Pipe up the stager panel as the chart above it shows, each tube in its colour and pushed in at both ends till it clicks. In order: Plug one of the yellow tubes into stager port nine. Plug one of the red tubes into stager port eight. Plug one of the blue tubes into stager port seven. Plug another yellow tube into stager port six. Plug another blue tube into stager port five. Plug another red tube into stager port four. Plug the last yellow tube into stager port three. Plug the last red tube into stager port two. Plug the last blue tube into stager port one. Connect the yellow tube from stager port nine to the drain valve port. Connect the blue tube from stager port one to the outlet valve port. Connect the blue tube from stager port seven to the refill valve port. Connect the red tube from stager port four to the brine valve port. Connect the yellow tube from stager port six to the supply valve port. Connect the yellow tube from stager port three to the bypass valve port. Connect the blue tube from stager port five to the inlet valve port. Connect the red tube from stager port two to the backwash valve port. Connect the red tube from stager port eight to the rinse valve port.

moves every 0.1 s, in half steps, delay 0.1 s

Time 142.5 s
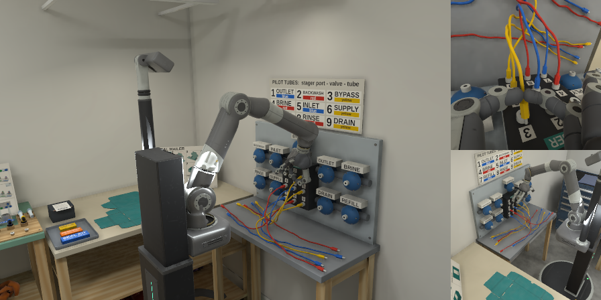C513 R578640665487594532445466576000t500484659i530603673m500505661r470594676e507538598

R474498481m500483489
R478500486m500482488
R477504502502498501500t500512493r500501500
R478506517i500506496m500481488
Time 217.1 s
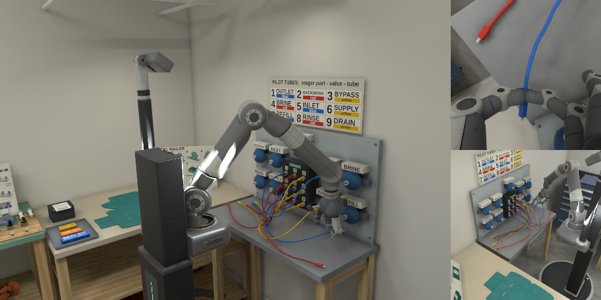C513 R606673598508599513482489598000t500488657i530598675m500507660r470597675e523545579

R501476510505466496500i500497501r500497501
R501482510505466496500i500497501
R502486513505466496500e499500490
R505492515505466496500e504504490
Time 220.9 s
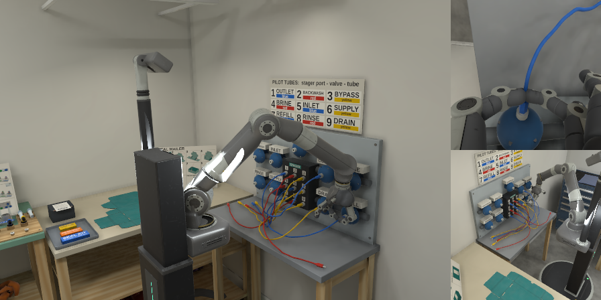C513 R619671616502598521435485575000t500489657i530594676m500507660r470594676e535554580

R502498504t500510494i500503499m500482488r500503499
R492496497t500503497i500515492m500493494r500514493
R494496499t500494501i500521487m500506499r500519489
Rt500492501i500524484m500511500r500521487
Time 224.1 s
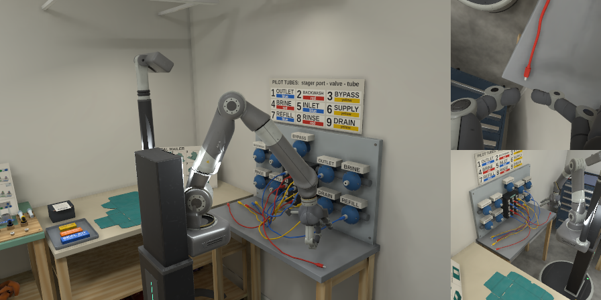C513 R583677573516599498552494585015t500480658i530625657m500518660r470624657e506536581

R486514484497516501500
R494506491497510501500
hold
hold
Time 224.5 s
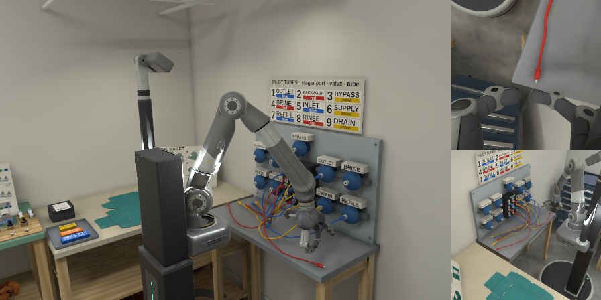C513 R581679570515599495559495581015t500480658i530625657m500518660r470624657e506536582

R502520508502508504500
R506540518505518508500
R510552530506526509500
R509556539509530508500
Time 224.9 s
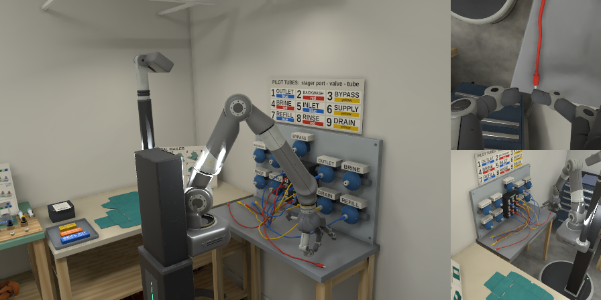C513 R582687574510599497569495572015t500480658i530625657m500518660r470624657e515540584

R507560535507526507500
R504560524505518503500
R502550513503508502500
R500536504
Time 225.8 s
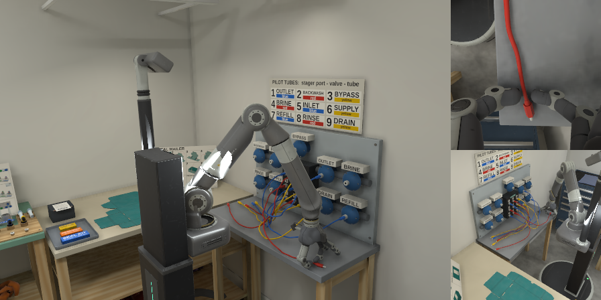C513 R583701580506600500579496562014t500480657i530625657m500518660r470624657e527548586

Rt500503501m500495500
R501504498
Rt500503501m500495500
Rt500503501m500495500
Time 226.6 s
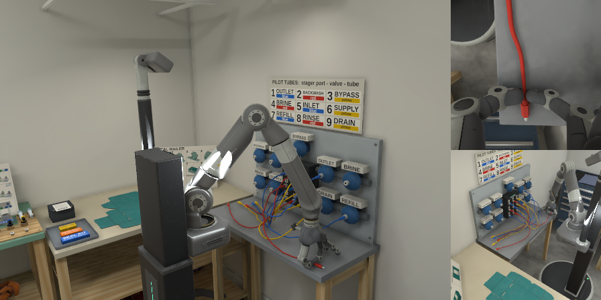C513 R583701580506600500579496562002t500485658i530625657m500510661r470624657e527548586

R500506500t500499500m500498499
Rt500505497i500496503m500491494r500497503
Rt500510494i500493506m500483489r500493506
Rt500513493i500493506m500479486
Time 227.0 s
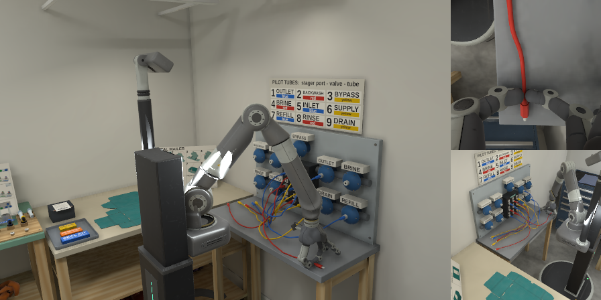C513 R583701580506600500579496562000t500486657i530622659m500508659r470622659e527548586

R500506500i500492506r500492506
Ri500492506m500482488r500492506
Ri500492506r500492506
R500504500i500492505r500492505
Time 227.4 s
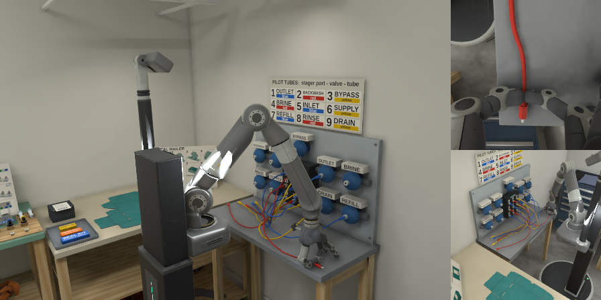C513 R583701580506600500579496562000t500487656i530616664m500506659r470614665e528548586

Ri500492505r500492505
Ri500492505r500492505
Ri500492505m500482488r500492505
R497500498t500511494i500492505r500492505
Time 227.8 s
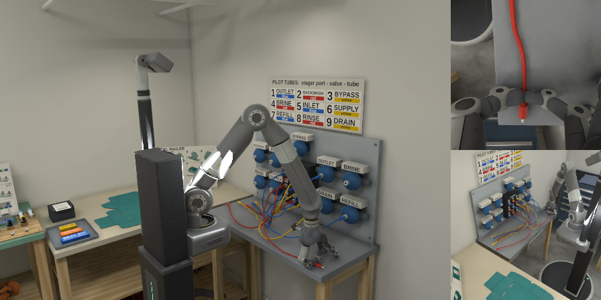C513 R583701580507600501579494562000t500487656i530613666m500506659r470610668e527548585

R497478498i500492505r500492505
R497450498499496502500i500492505r500492505
R503424495500486500500i500492505r500493504
R506412490501476498500t500511494i500492504
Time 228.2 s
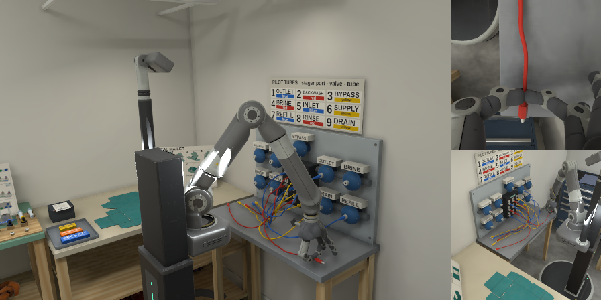C513 R583694580507600501577494564000t500487656i530605671m500506659r470602673e523545585

R512418491501468498500i500491504
R515428495501464498500
R516436501503464499500i500496502m500481488r500498500
R517438506503464499500
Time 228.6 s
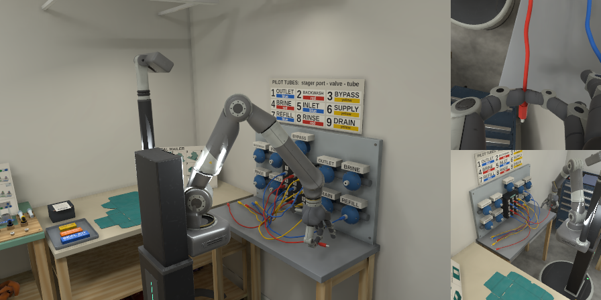C513 R586676578509600504558492581000t500487656i530596675m500506659r470598675e511538581

R517438511501462498500r500498500
R519440514501464498500t500512494r500498501
R519442519503464499500
R521444520503464499500
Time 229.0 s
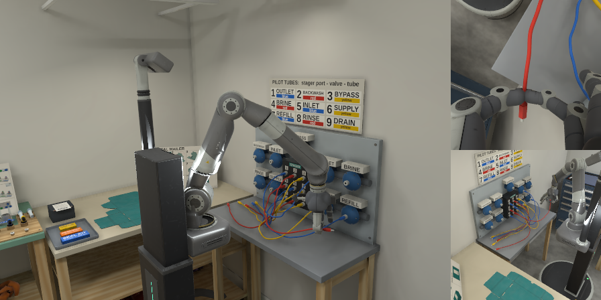C513 R590662581508599508533490594000t500488657i530594676m500506659r470596676e505535579

R521444523503464499500t500512493m500480487
R523446524503464499500
R523446524503464499500
R523448524503464499500
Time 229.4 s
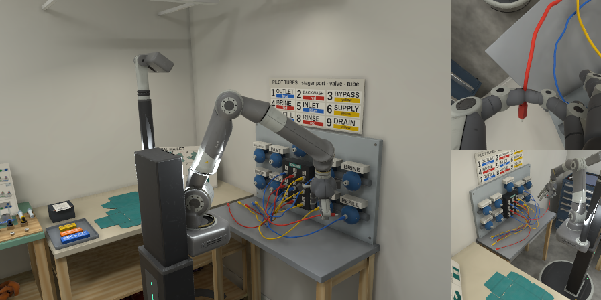C513 R595648587506599512501488599000t500488657i530594676m500506660r470595676e503535579

R525448525503464499500
R525450525502464501500
R524452526502464501500
R525452527503464499500
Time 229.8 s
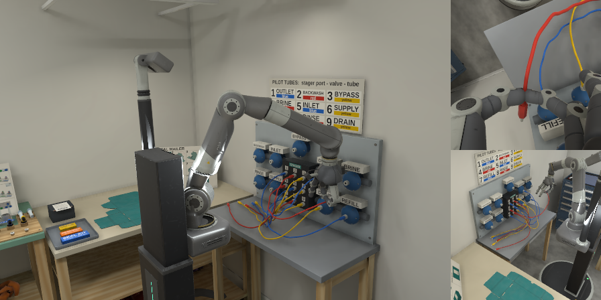C513 R600636593502599515473486595000t500488657i530594676m500506660r470595676e506536578

R525452527503464499500
R527454529503466499500
R532460532503468499500
R536470534500472500500
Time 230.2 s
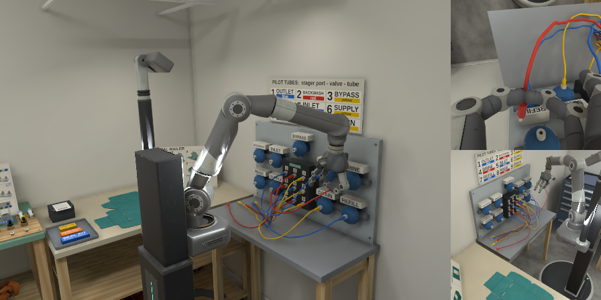C513 R606627598499599517450485586000t500488657i530594676m500506660r470595676e509537578

R538490530500484500500
R534504528500494500500
R521506515500498500500
hold
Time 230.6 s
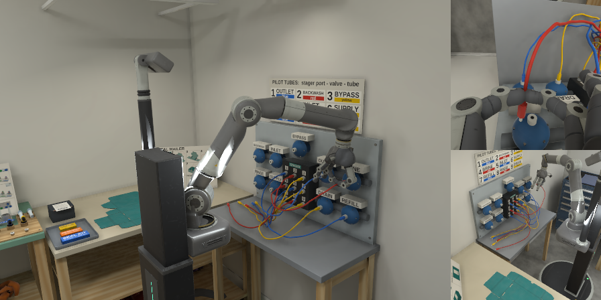C513 R613625605497599516441485580000t500488657i530594676m500506660r470595676e518542580

hold
hold
hold
hold
hold
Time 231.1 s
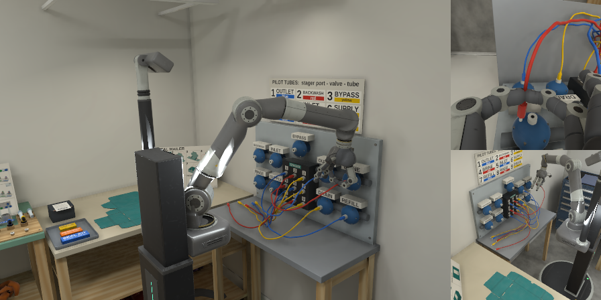C513 R614625605497599516441485580000t500488657i530594676m500506660r470595676e519542580

R498508515
R495516530
R496518533
R496514526
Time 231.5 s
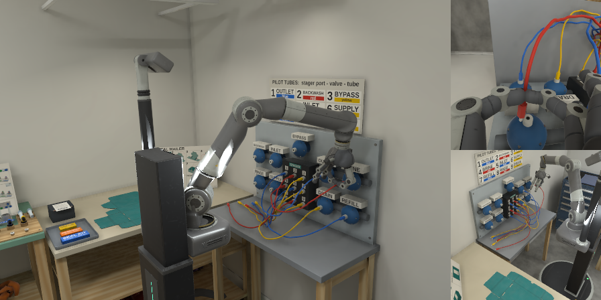C513 R613628610497599516441485580000t500488657i530594676m500506660r470595676e519542581

R498512518
R499508513
R501508510
R505506508
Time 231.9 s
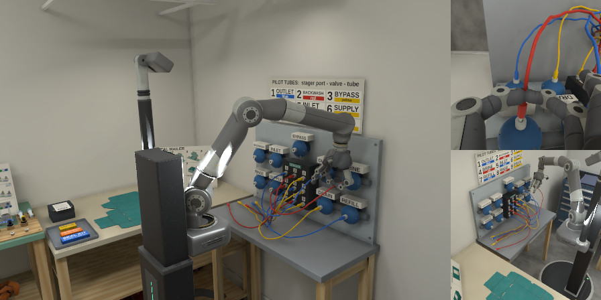C513 R613630613497599516441485580000t500488657i530594676m500506660r470595676e520543582

R507506507
R509506505
R511498502
R513490501
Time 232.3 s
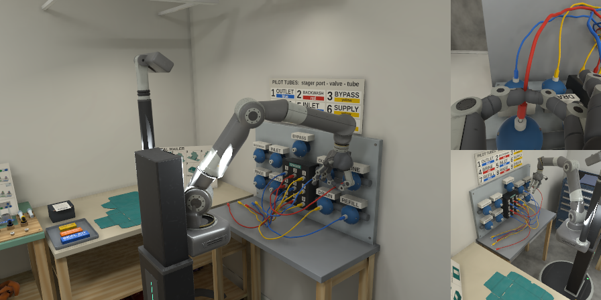C513 R614631614497599516441485580000t500488657i530594676m500506660r470595676e521544583

R514494504
R514500508
R516500512
R518498513
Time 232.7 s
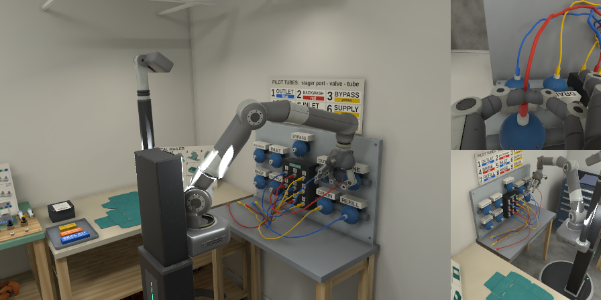C513 R617630615497599516442485580000t500488657i530594676m500506660r470595676e524546583

R519502514
R516506512
Rt500513492
hold
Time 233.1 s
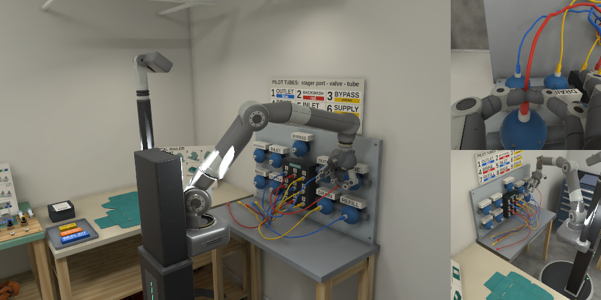C513 R618631615497599516442485580000t500488657i530594676m500507661r470595676e526547583

R512502512
hold
R510502511t500512493i500501500
R498500503t500508495i500508496m500486490r500508496
R490498496t500499498i500520489m500500496r500519489
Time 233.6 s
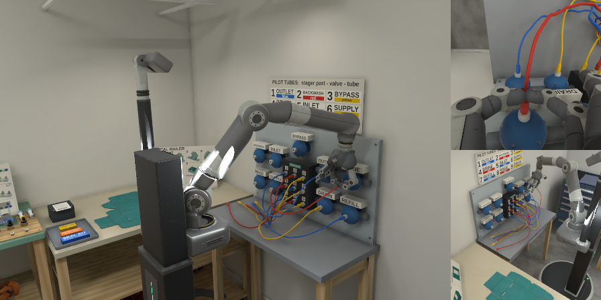C513 R618630615498599517442485580000t500488658i530596676m500507661r470596676e524546583

R492500497t500493500i500522487m500510499r500523486
Rt500492500i500520487m500512500r500520487
Rt500493501i500514489m500511501r500513490
Rm500505501r500508493
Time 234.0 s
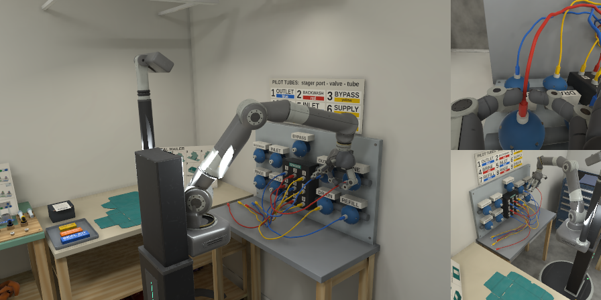C513 R617630615497599517441485579013t500481657i530621661m500518660r470620661e523545583

Rt500499500m500501500
Ri500503497
R498496499m500499500
R495476492i500503497
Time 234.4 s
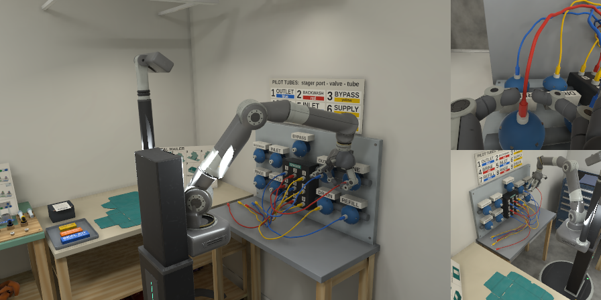C513 R617630615497599516441485580016t500479657i530622659m500519660r470624657e523545583

R490454486i500504496
R482452491500498500500i500504496
R474464508500494500500
R457482535498490499500
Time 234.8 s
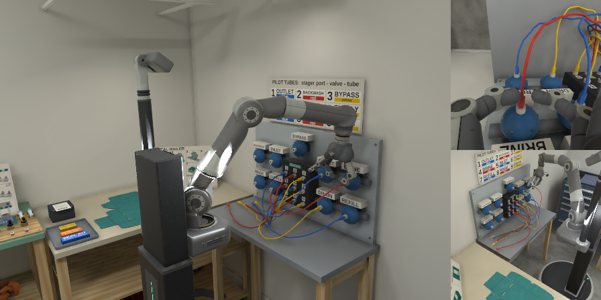C513 R613621614497599517439485578015t500480657i530622659m500518660r470624657e518542582

R438496558497486498500i500503497
R429506573498482496500
R428510575498482496500i500503497
R428510575498482496500
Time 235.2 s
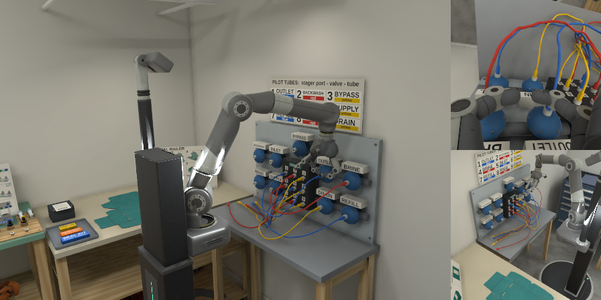C513 R600621627498599515431488571015t500480657i530621660m500518660r470624657e510538585

R428510575498482496500
R427510577499482497500
R427510577499482497500i500503497
R428510575499480497500
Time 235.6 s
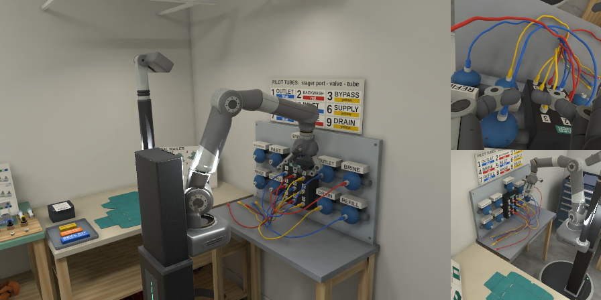C513 R583624644499599513421492561015t500480657i530621660m500518660r470624657e500534588

R428510575499480497500
R429514576499480497500i500503497
R429518576499480497500
R431522577501480498500
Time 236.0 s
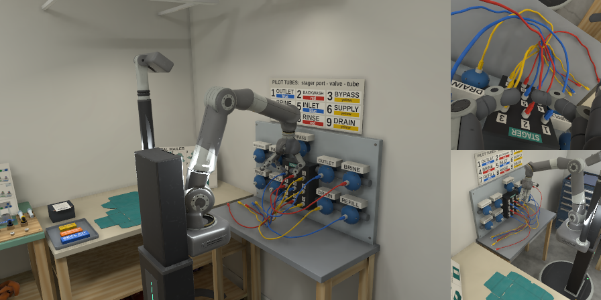C513 R567627661500599512413495548015t500480657i530619662m500518660r470624657e494532591

R431524577501480498500i500503497
R435530575501480498500
R437536576501480498500i500503497
R439540575501480498500i500503497
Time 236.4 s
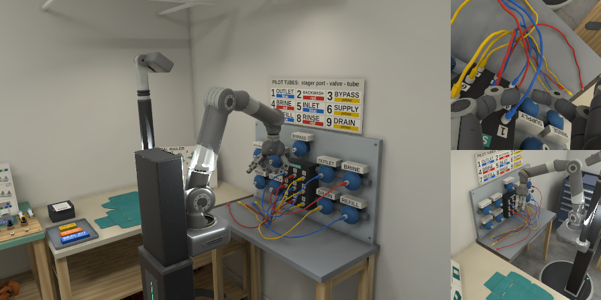C513 R552633678500599512406496534015t500480657i530618663m500518660r470624657e494533596

R442544575503480499500
R445548574503480499500
R448552573503480499500
R449558572504478500500i500506495
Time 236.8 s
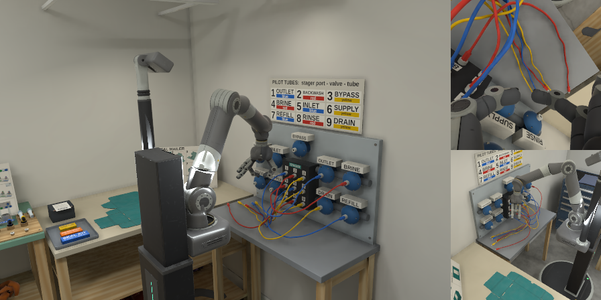C513 R539644695499599512402497519015t500480657i530616665m500518660r470624657e499536604

R450560570504478500500
R452560569503480499500
R455564569503480499500i500505496
R458566568503480502500i500505496
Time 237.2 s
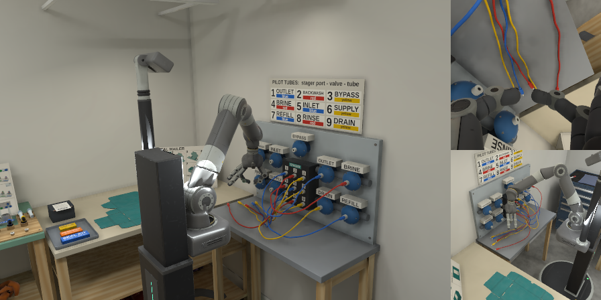C513 R528657711497599513400496503015t500480657i530618663m500518660r470624657e506543616

R459566566503480502500i500505496
R461566567504482500500i500504496
R463564564504482500500
R472552549503486502500
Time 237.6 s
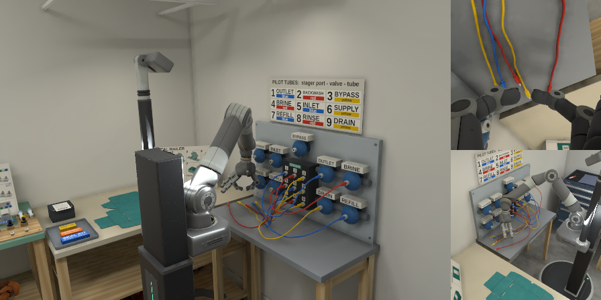C513 R518672726493599513401495488015t500480657i530623659m500518660r470624657e511553630

R483536532502490501500
R492518516
hold
hold
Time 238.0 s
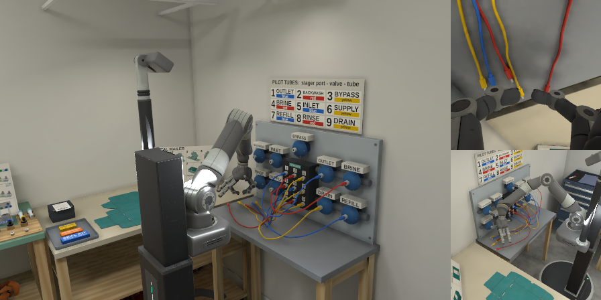C513 R514679733492599513402495481015t500480657i530624657m500518660r470624657e513561638

hold
R493524507498492499500
R485548517493484496500
R493560534489478495500
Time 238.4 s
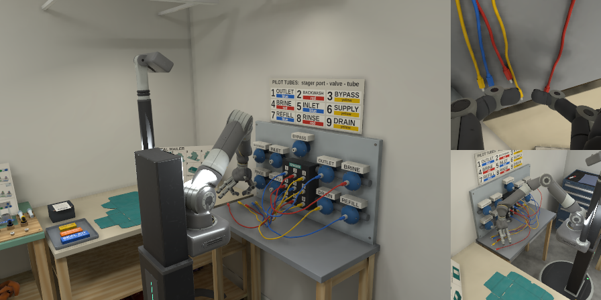C513 R513685734493599511403495475015t500480657i530624657m500518660r470624657e513565642

R506556548489474495500
R513556543490480496500
R514554530495486497500
R507544516
